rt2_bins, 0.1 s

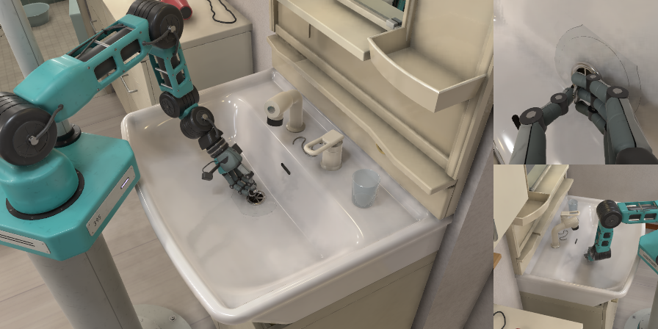R 356 333 684, 68 -19 -71, -68 20 -70, 0, tips 0 -7 121, 19 3 122, 0 8 123, -19 5 122. Camera 696 -507 1590, -28 69 -67, 94 32 -6

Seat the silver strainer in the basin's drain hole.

0 128 128 126 128 128 128 255 128 128 128 128 128 128 128 128 128 128 128 128
